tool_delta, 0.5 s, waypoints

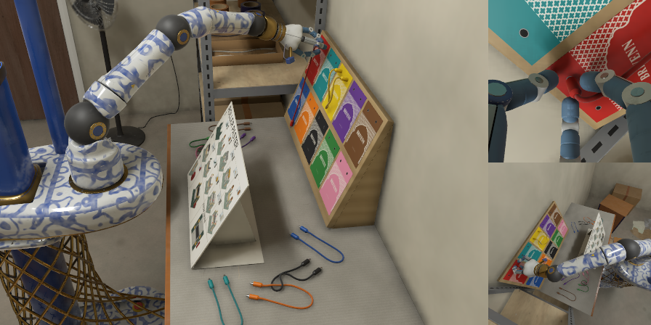R 252 630 1591, 89 39 23, -37 31 88, 23, tips 0 -21 147, 16 11 147, -16 10 147. Base. Camera 963, 0 57 82, 100 1 0

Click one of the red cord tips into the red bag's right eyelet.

R500502501501500500498t500502499i500499500m500500500 B500500500
